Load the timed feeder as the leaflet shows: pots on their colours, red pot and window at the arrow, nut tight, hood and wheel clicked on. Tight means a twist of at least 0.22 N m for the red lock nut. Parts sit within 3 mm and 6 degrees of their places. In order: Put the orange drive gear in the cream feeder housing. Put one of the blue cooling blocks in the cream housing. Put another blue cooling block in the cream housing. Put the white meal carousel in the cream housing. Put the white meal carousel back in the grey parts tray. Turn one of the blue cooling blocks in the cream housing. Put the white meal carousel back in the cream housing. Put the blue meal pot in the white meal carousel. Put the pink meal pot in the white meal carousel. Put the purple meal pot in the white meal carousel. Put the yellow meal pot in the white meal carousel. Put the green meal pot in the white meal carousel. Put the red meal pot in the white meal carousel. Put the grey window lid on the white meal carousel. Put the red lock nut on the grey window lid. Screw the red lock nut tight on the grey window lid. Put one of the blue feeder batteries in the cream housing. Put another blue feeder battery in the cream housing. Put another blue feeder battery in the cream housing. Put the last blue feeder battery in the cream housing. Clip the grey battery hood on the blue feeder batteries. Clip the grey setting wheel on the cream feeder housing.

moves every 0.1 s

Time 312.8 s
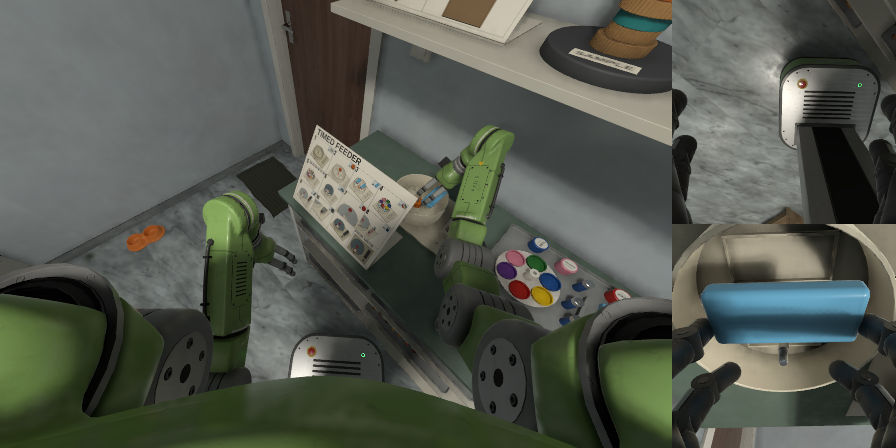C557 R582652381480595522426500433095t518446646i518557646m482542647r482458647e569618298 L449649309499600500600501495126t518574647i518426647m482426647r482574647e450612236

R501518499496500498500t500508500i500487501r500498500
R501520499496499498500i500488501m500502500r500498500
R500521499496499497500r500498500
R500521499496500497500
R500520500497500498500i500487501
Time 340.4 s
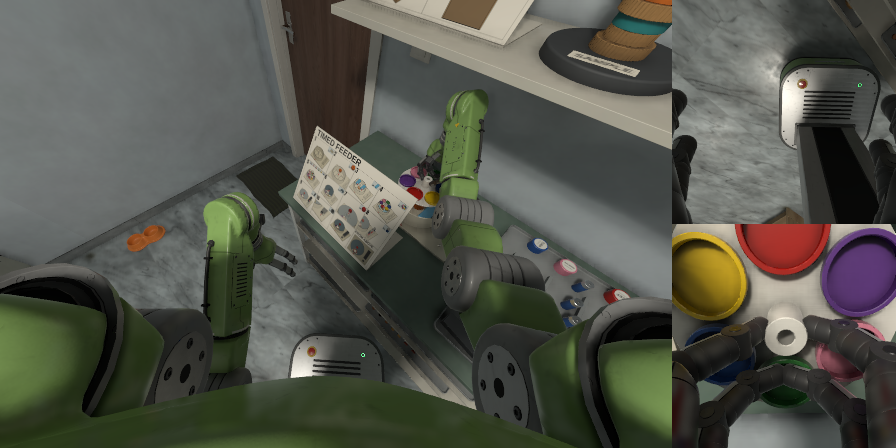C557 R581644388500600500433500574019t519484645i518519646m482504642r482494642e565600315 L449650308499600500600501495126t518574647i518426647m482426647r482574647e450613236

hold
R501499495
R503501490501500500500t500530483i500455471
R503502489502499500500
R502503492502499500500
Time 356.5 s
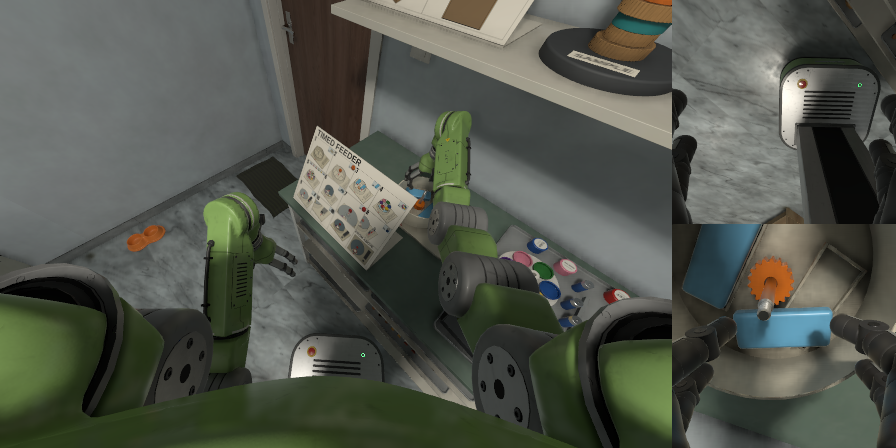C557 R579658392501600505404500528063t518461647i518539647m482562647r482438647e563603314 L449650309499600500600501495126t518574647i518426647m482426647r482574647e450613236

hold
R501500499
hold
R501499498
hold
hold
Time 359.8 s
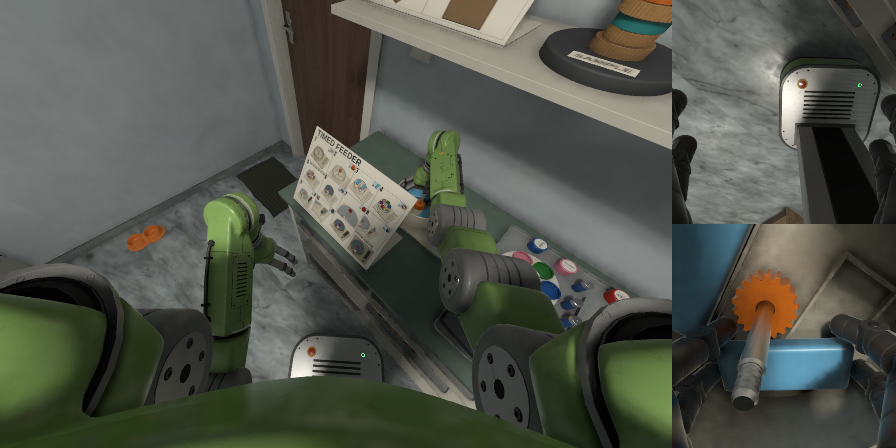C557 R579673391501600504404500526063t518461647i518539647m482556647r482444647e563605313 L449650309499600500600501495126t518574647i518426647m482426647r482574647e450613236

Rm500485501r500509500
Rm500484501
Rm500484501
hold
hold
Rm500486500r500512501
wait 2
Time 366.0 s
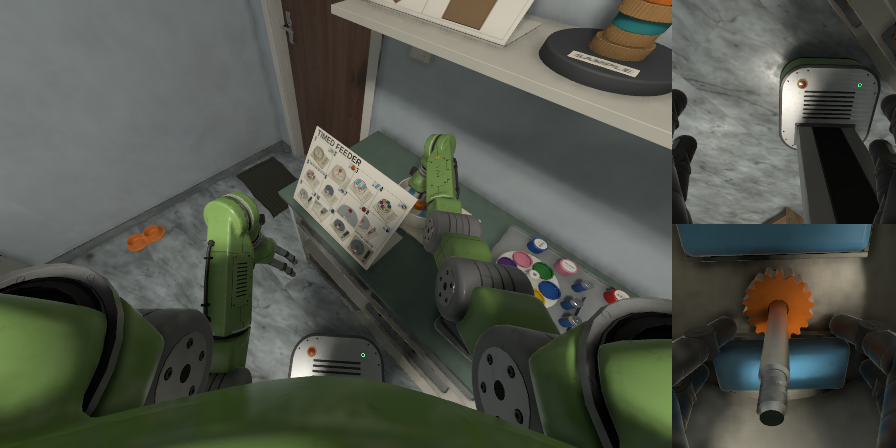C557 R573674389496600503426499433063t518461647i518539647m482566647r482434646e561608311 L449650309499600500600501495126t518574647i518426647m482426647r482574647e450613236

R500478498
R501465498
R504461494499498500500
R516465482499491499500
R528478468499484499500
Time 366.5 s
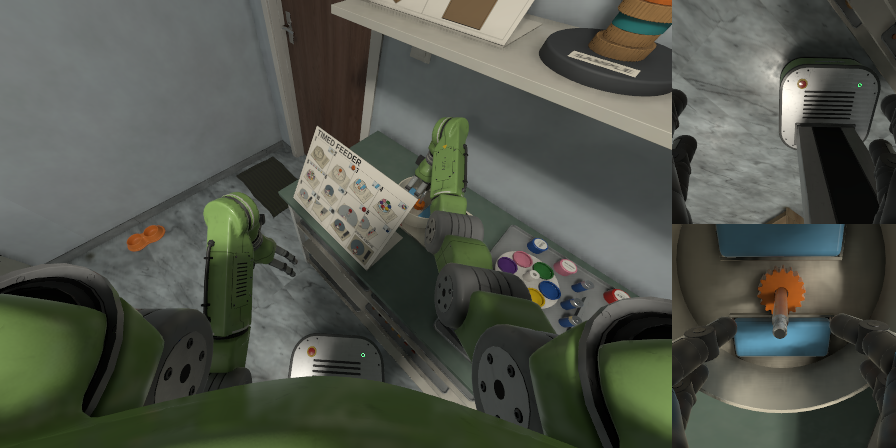C557 R576659386497600503429500429063t518461647i518539647m482566647r482434646e563608309 L449650309499600500600501495126t518574647i518426647m482426647r482574647e450613236

R537489459499481500500
R540494456498480500500
R541498455498480499500
R540499456499480499500
R540501456499480499500
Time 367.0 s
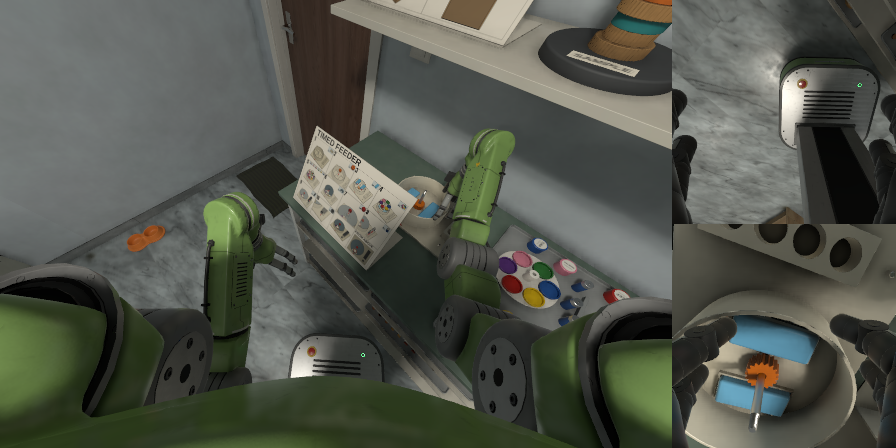C557 R596656365497600502457501410063t518461647i518539647m482566647r482434646e570615295 L449650309499600500600501495126t518574647i518426647m482426647r482574647e450613236

R540502456498480499500
R540502456498481499500
R540503456499482499500
R540503456499482499500
R540503456499483499500
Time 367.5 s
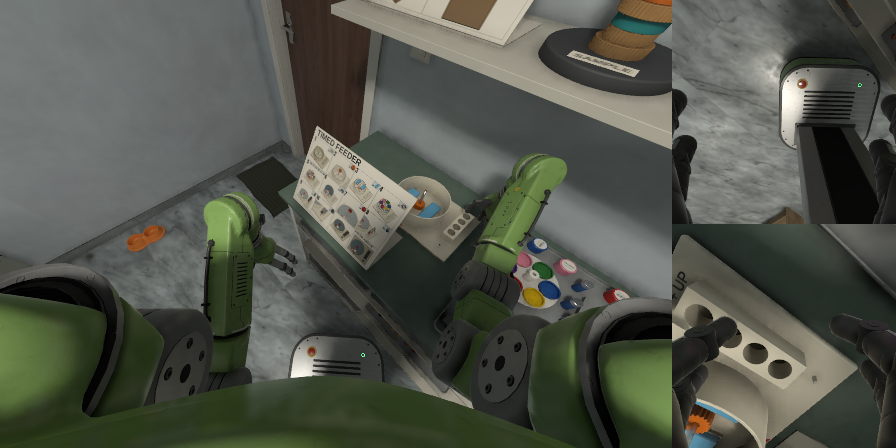C557 R616657343498600501490500401063t518461647i518539647m482566647r482434646e576617282 L449650309499600500600501495126t518574647i518426647m482426647r482574647e450613236

R539502456499483499500
R539503456499483499500
R539502457500483499500
R538502458500484499500
R535502461500485499500
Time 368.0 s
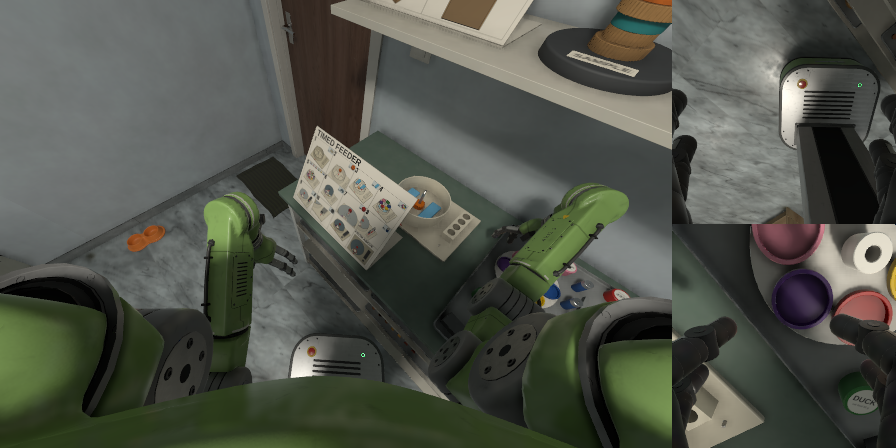C557 R637659322499600500520501402063t518461647i518539647m482566647r482434646e582616272 L449650309499600500600501495126t518574647i518426647m482426647r482574647e450613236

R530503465500487499500
R524504472499490499500
R517505480499493499500
R508503489500496499500
R502501496
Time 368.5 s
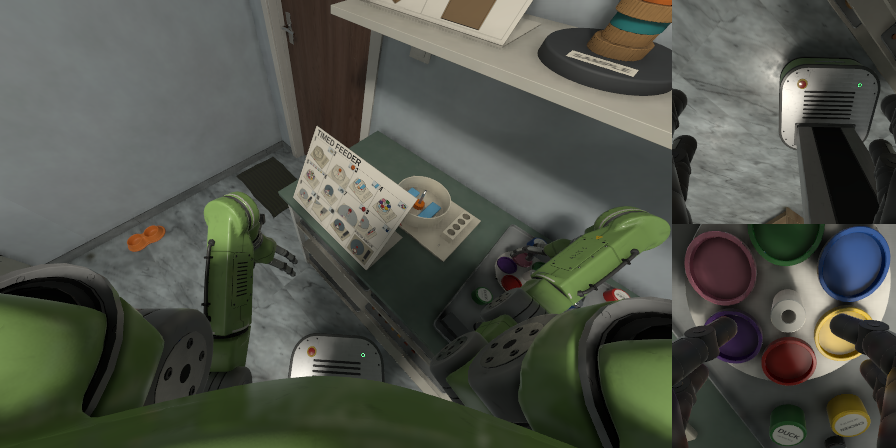C557 R648661309499600500536500407063t518461647i518539647m482566647r482434646e586615268 L449650309499600500600501495126t518574647i518426647m482426647r482574647e450613237

hold
hold
R499504498t500491500i500497500m500498500r500504501
R499510497t500497500i500492500m500492500r500510501
R499513497t500503500i500490500m500489500r500513500
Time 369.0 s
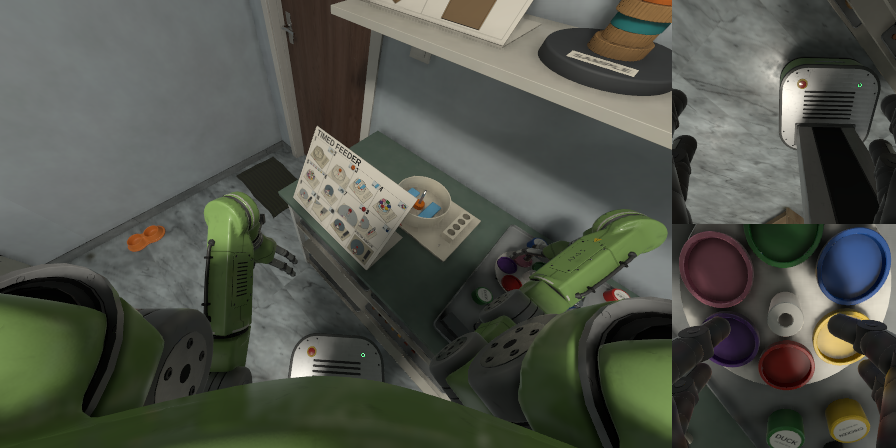C557 R649663309500600500536500407065t518455647i518536647m482562647r482438647e586617267 L449650309499600500600501495126t518574647i518426647m482426647r482574647e450613237

R499513498t500505500i500495500m500489500r500511500
R499509499t500503500i500496500m500489500r500511500
R499506499t500502500m500489500r500512500
R499502499t500503500m500489500r500512500
Rt500508500m500488500r500512500
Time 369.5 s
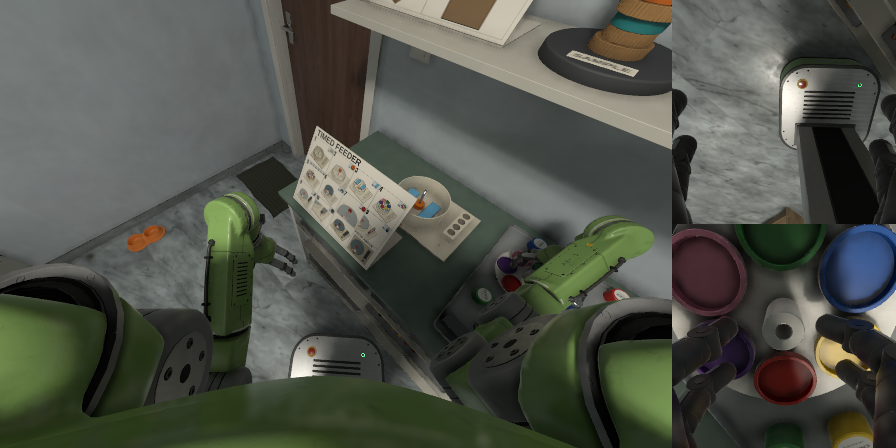C557 R649668308500600500536500407052t518462647i518529647m482545647r482457647e585619267 L449650309499600500600501495126t518574647i518426647m482426647r482574647e450613237

Rt500506500m500488500r500512500
Rt500505500m500488500r500511500
Rt500504500m500495500r500505500
Rm500495500r500504500
Rt500505499i500491498m500493499r500507499
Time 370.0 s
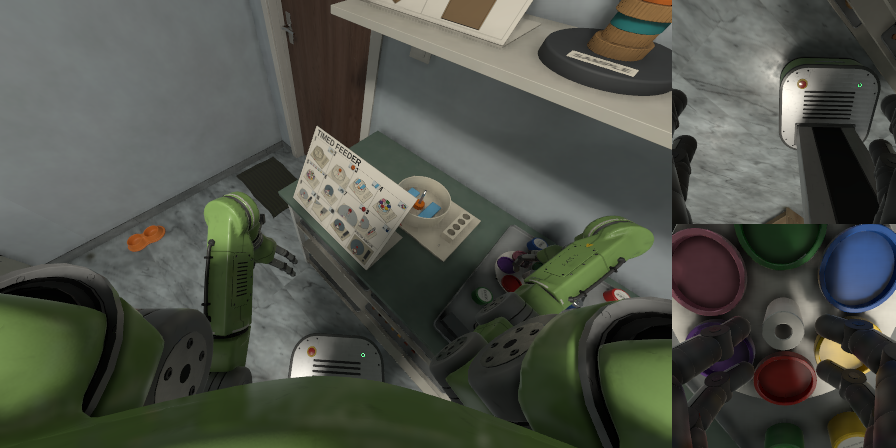C557 R648668308500600500536500407043t518470647i518529647m482532647r482469647e585619267 L449650309499600500600501495126t518574647i518426647m482426647r482574647e450613237

R499500499t500503500i500495500m500496500r500504500
Rt500508500i500492500m500493500r500508500
Rt500511500i500489500m500489500r500511500
Rt500512500i500488500m500488500r500512500
Rt500502500i500500499m500488500r500511500
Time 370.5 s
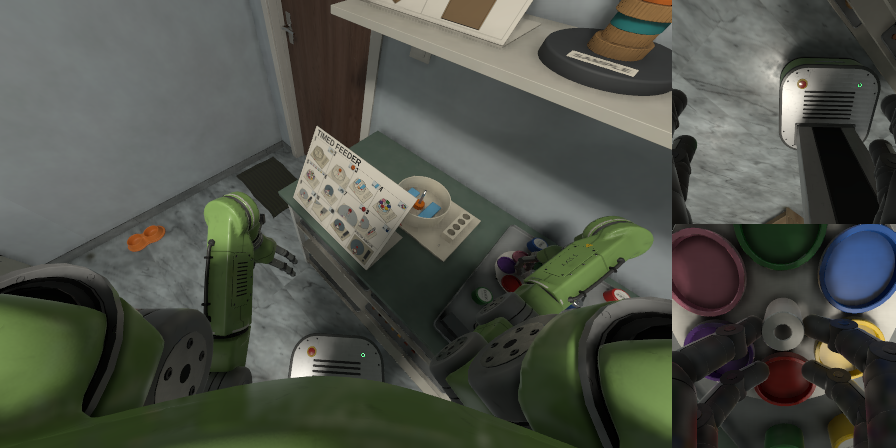C557 R649668308500600500536500407024t518480647i518520648m482519647r482482647e585619267 L449650309499600500600501495126t518574647i518426647m482426647r482574647e450613237

Rt500512495i500481492m500486494r500514494
Rt500524488i500464480m500473483r500528483
Rt500532481i500454470m500466474r500534474
R498496500t500531482m500473481r500527480
R497489502t500529485i500458475m500476486r500524485
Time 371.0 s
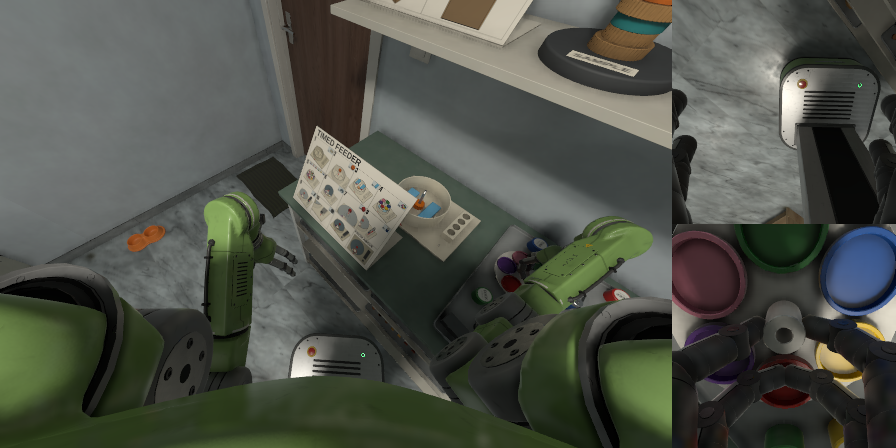C557 R648668308500600500536500407020t519483645i518518646m482505640r482496641e585619267 L449650309499600500600501495126t518574647i518426647m482426647r482574647e450613237

R492484506500499500500t500522491i500465483m500484492r500516492
R483481515500497500500t500515494i500474489m500492497r500508497
R474482524500496500500t500518493i500470487m500488495r500512495
R467482533500495500500t500522490i500466483m500483491r500517491
R462484537500494500500t500526488i500462479m500479488r500521487
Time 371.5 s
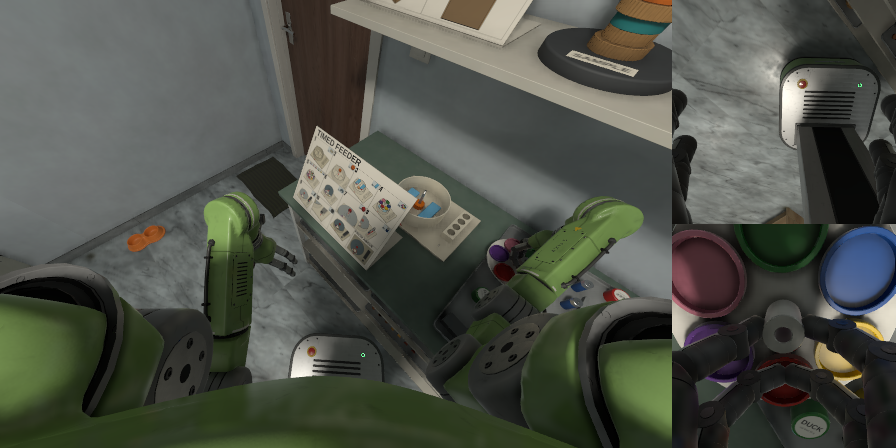C557 R639660318500600500541500409021t519482646i518518647m482506642r482495642e581616270 L449650309499600500600501495126t518574647i518426647m482426647r482574647e450613237

R461484538500493500500t500529485i500459476m500476485r500525484
R460483538500493500500t500532483i500455472m500472482r500528481
R461483538500493500500t500533482i500454470m500471480r500529479
R461483538500493501500
R461483538501493501500
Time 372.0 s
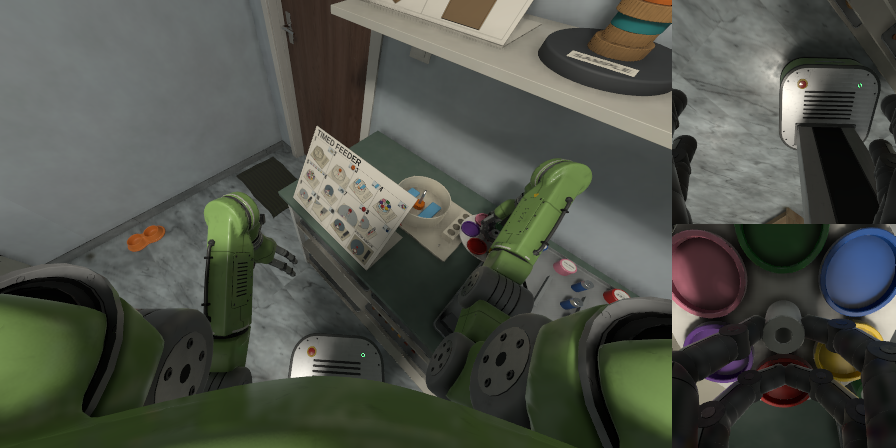C557 R619652338501600499552499414020t519482646i518518646m482505642r482496642e575611279 L449650309499600500600501495126t518574647i518426647m482426647r482574647e450613236

R460483538501493500500
R460484538501494500500
R461484537500495500500
R461484537500495501500e489480524 Le500501500
R460486538501495501500e488482526
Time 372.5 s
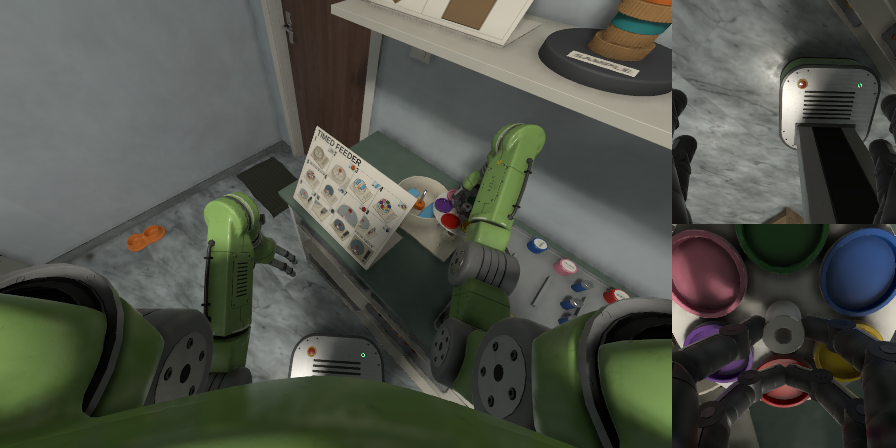C557 R599645358500600499560499420020t519482646i518518646m482505642r482496642e569604291 L449650309499600500600501495126t518574647i518426647m482426647r482574647e450613236

R460490538501495500500e487487526
R461495537501495500500
R465497534501496500500
R471500529
R477503522502498500500
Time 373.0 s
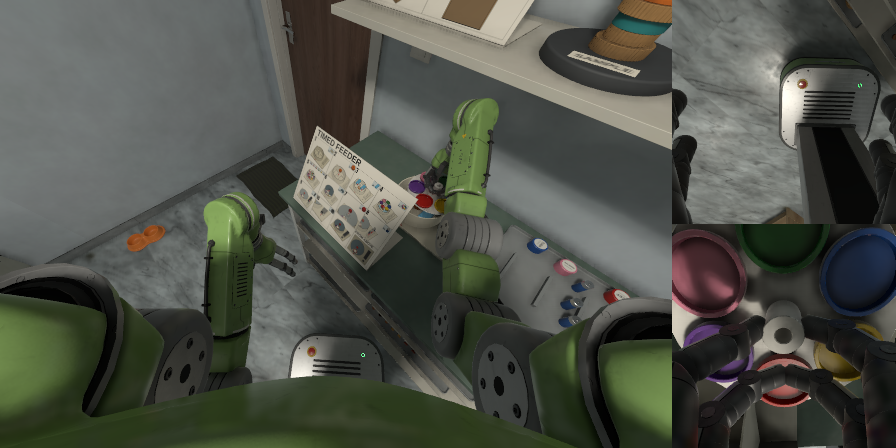C557 R580643376500600498566499425020t519482646i518518646m482505642r482496642e563598304 L449650309499600500600501495126t518574647i518426647m482426647r482574647e450613236

R485504514
R493503505
hold
hold
hold
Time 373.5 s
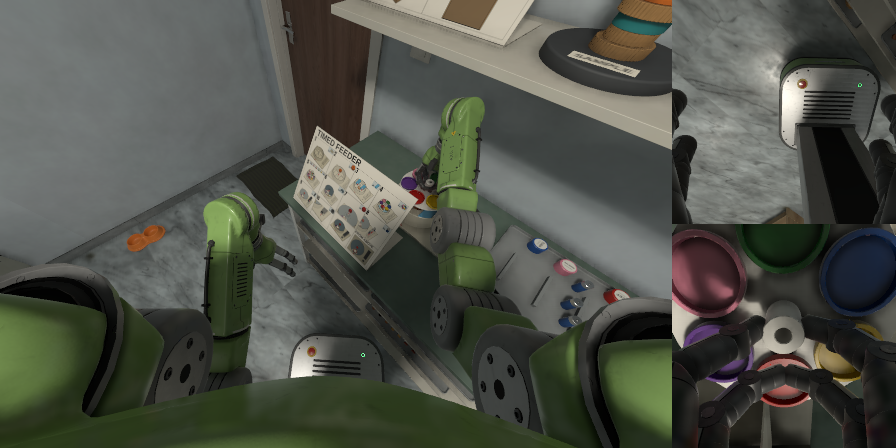C557 R576644380500600500567500426020t519482646i518518646m482505642r482496642e561599306 L449650309499600500600501495126t518574647i518426647m482426647r482574647e450613236

R500499499
hold
R500499499
hold
R500499499
R500499499
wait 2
R500500499500499500500
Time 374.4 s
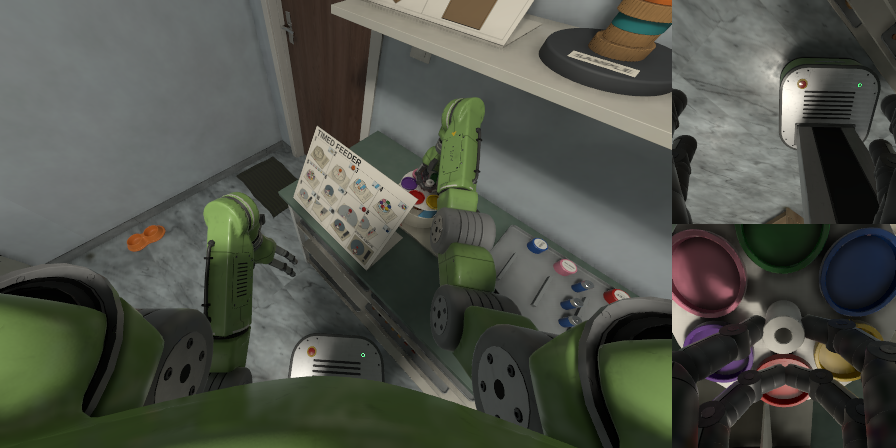C557 R576645380500600500567500426020t519482646i518518646m482505642r482496642e561599306 L449650309499600500600501495126t518574647i518426647m482426647r482574647e450613236

R501503499499498501500
R501505499
R501506499
R500507499
R499507498
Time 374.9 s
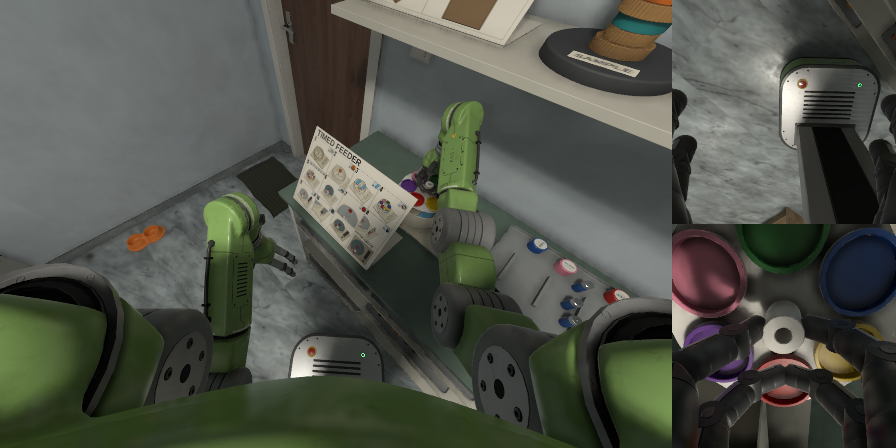C557 R577648380499600499568500427020t519482646i518518646m482505642r482496642e562600307 L449650309499600500600501495126t518574647i518426647m482426647r482574647e450613236

R499507498i501454470
R499507499i501454470
R500504499i501454470
R500501499i501454470
Ri501454470
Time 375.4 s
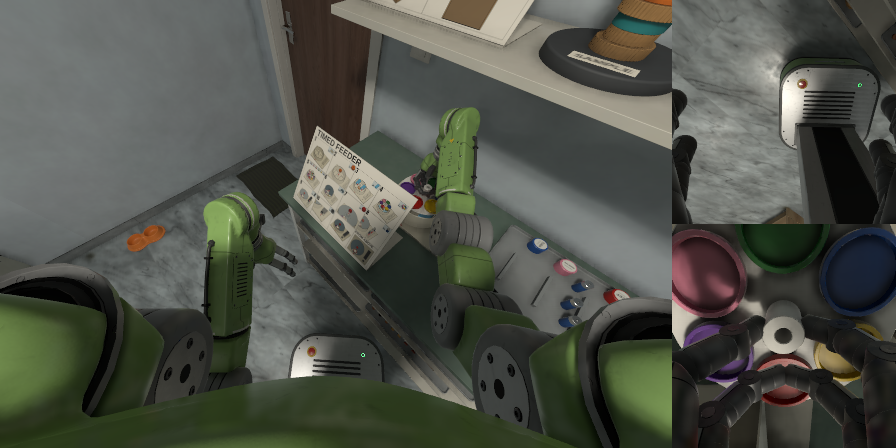C557 R577651380499600499568500427019t519482646i518518646m482505642r482496642e562601306 L449650309499600500600501495126t518574647i518426647m482426647r482574647e450613236

Ri502454470
Ri502454470
Ri502454470
R500501499i502454470
R500507499i502454470
R500514499i502454470
R499519499t499533481i502454470
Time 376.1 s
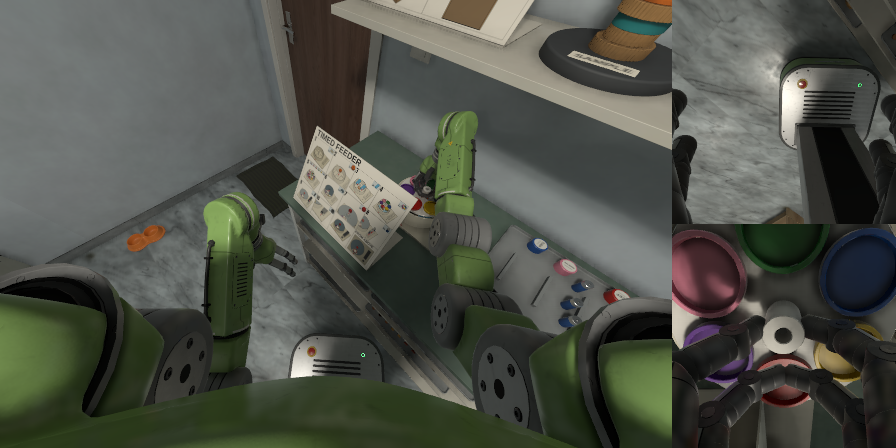C557 R577654380499600499568500427019t519482646i518518646m482505642r482496642e562603306 L449650309499600500600501495126t518574647i518426647m482426647r482574647e450613236

R499521499i502454470
R499519499i502454470
R500515498t500532482i502454470
R500510498i502454470
R500506499i502454470
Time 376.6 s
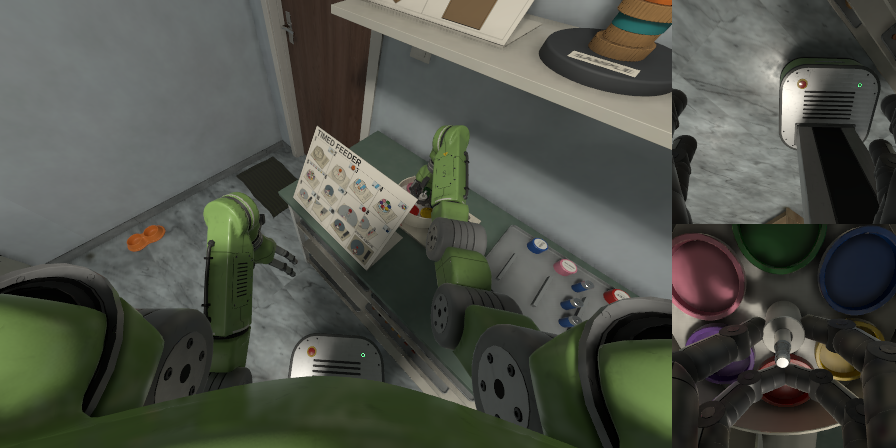C557 R577664380499600499568500427019t518482646i518518646m482505642r482496642e562607305 L449650309499600500600501495126t518574647i518426647m482426647r482574647e450613236

R500502499i502454470
Ri502454470
Ri502454470
Ri502454470
Rt500521491i501469485m500481489r500519489
R499500499t500504499i500494499m500496499r500504499
R500501499t500499500i500501500m500501500r500499500
Rt500499500m500501500
Rt500499499i500501499m500501499r500499499
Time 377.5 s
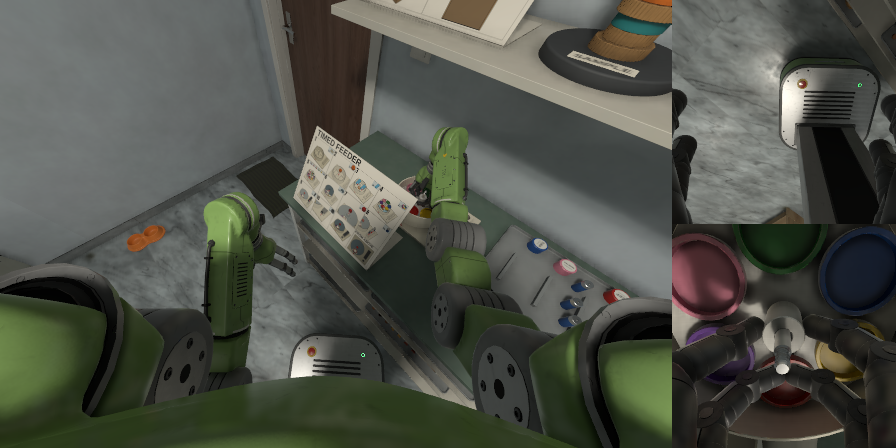C557 R577665381499600499568500427024t518480647i518520647m482507643r482494643e562607306 L449650309499600500600501495126t518574647i518426647m482426647r482574647e450613236

Rt500498500i500501500m500502500r500498500
Rt500493500i500507500m500511502r500488502
R499499498t500486500i500512500m500520503r500480503
Rt500484500i500516500m500524503r500475503
Rt500487500i500514500m500521502r500478502
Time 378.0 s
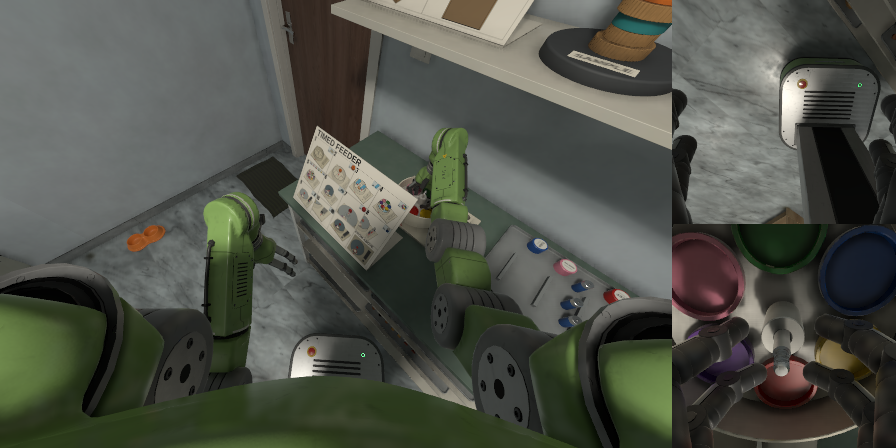C557 R577665380499600499568500427049t518466646i518531647m482525645r482475645e562607305 L449650309499600500600501495126t518574647i518426647m482426647r482574647e450613236

Rt500494500m500514501
Rr500492501
R500497499
R501489499
R504480497
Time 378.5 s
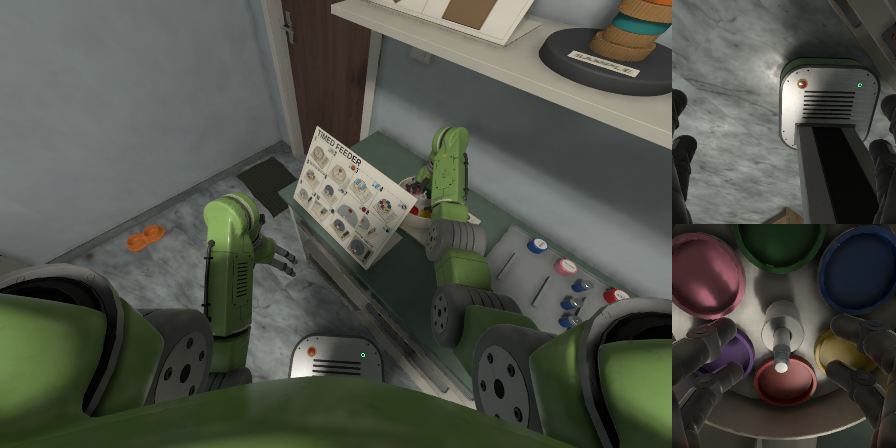C557 R577664380499600499568500427064t518460646i518540647m482539646r482460647e562607305 L449650309499600500600501495126t518574647i518426647m482426647r482574647e450613236

R509471495
R516468491500501500500
R528473485501502499500
R539483480501503498500
R546495477501504498500m500501500
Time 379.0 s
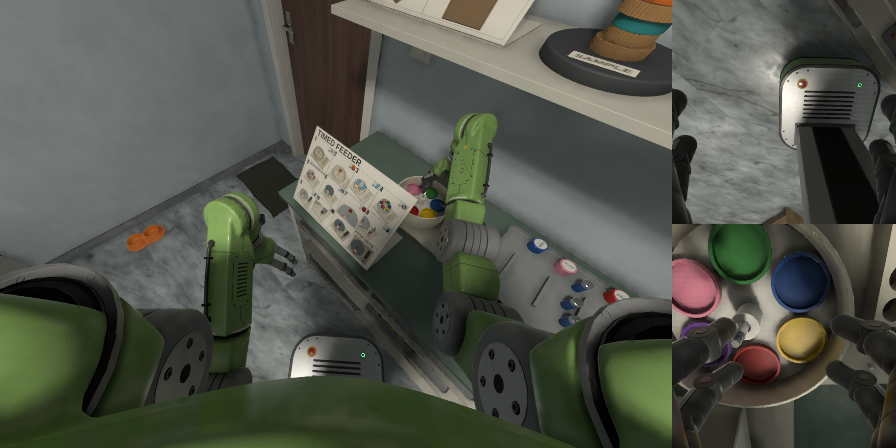C557 R588651375501600501566500425064t518460646i518540647m482539646r482460647e567604302 L449650309499600500600500495126t518574647i518426647m482426647r482574647e450613236

R548504476500504499500
R549509476500504498500
R548508476501504498500
R548508476502504498500
R547508476502504498500
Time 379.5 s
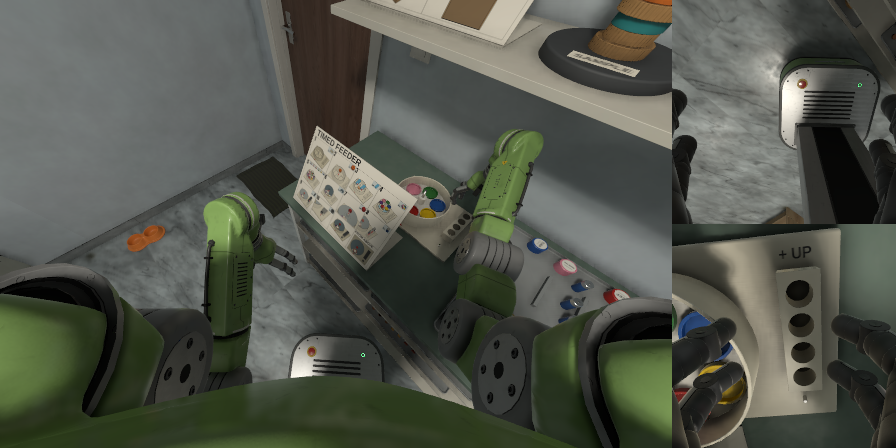C557 R613654363503600503561501421064t518460646i518540647m482540646r482460647e576607295 L449650309499600500600501495126t518574647i518426647m482426647r482574647e450613236

R548509476501504497500
R548509476501504497500
R548508476501503497500
R548508476501503498500
R547508476501503498500
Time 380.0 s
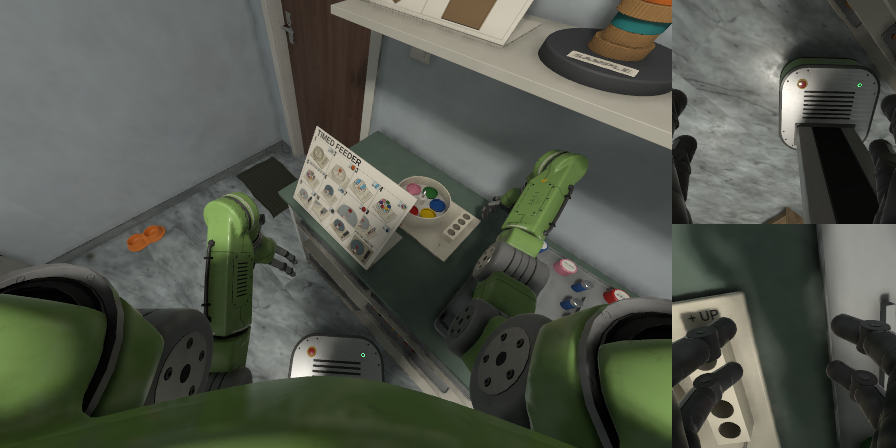C557 R639659352506600504556500417064t518460646i518540647m482540646r482460647e587608289 L449650309499600500600501495126t518574647i518426647m482426647r482574647e450613236

R547508477502503497500
R547508477502503497500
R545507477502503497500
R541506479
R536507482501501498500
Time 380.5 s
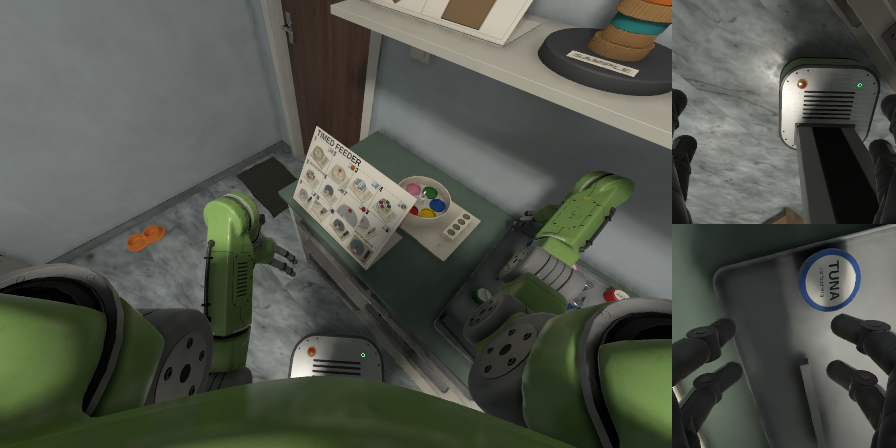C557 R663664341510599506552500414064t518460646i518540647m482540646r482460647e598605286 L449650309499600500600501495126t518574647i518426647m482426647r482574647e450613236

R528507486501501498500
R518507490501501498500
R508504494
hold
R499499499
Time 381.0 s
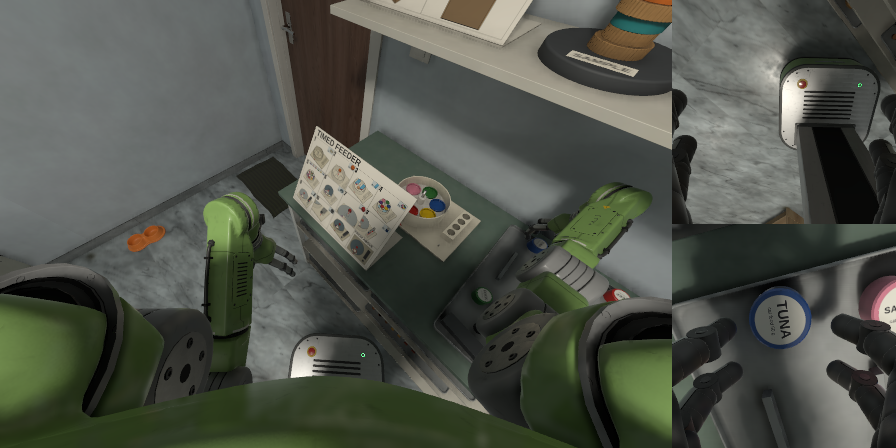C557 R672667336511599507551500414064t518460646i518540647m482540646r482460647e603603285 L449650309499600500600501495126t518574647i518426647m482426647r482574647e450613236

hold
R499500500
R499505500
R498510501
R497512501500500499500
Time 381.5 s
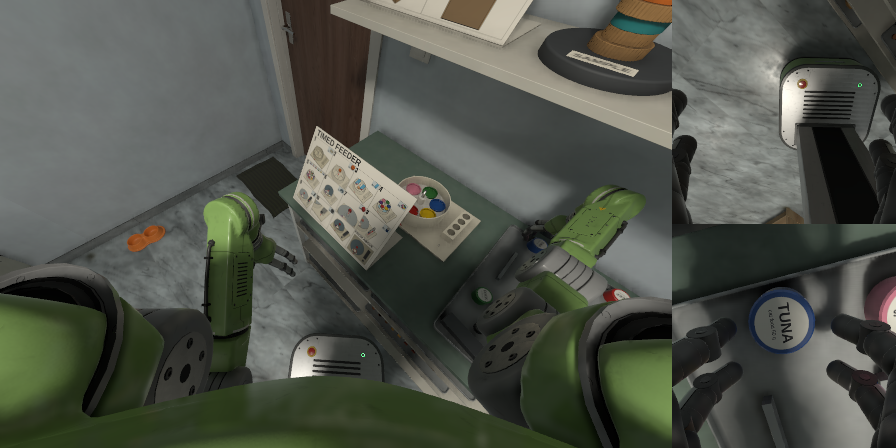C557 R671670337512599507551500414064t518460646i518540647m482540646r482460647e603604285 L449650309499600500600501495126t518574647i518426647m482426647r482574647e450613236

R498511500
R498509499
R499505499
R499502499
hold
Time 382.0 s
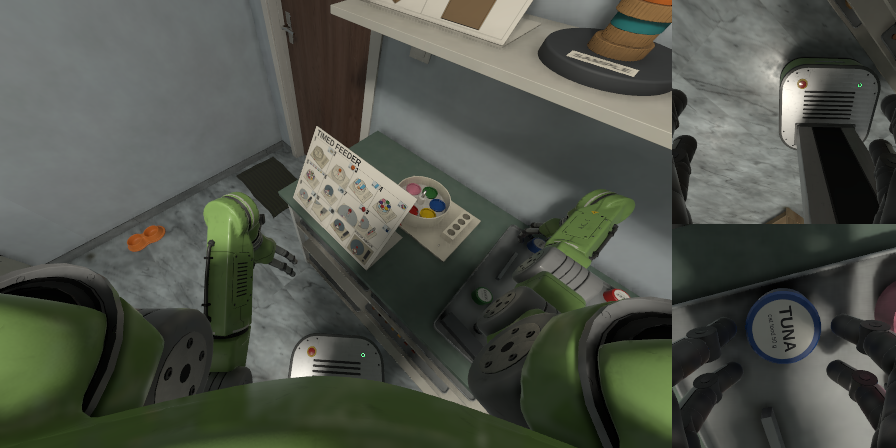C557 R671674337513599507551500414064t518460646i518540647m482540646r482460647e603605285 L449650309499600500600501495126t518574647i518426647m482426647r482574647e450613236

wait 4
R498498499
hold
hold
Ri500499500m500500501r500501500
Rt500506501i500494500m500494501r500506500
R499499499t500512500i500488500m500488500r500512500
Rt500512500i500488500m500488500r500512500
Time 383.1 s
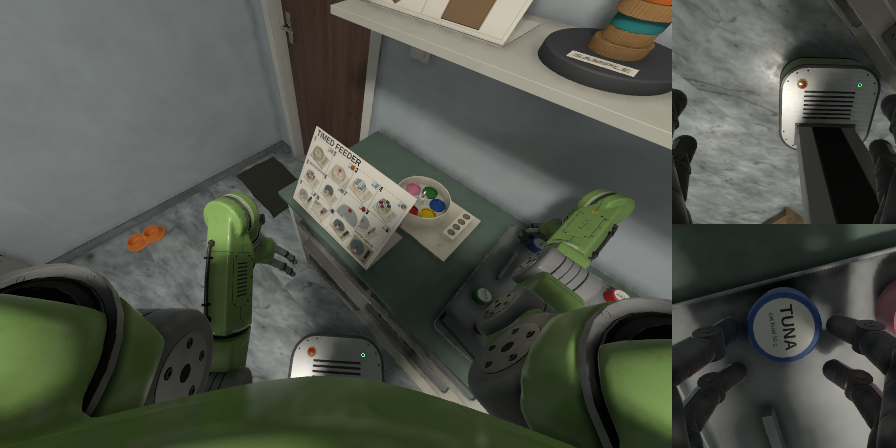C557 R671674337513599507551500414052t518466647i518535647m482535647r482466647e603605285 L449650309499600500600501495126t518574647i518426647m482426647r482574647e450613236

Rt500513500i500488500m500488500r500513500
R499499499t500500499i500500499m500488500r500513500
Rt500499499i500500499m500487500r500513500
Rt500508498i500491498m500495498r500505498
Rt500518496i500478495m500487494r500514494
